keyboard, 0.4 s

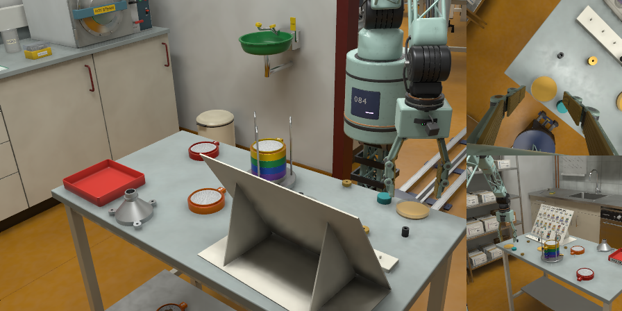R 438 685 1147, 0 100 0, -99 0 16, 104. Base. Camera 756, -3 44 90, 100 6 0

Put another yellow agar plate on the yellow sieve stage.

> d1 f29 s1
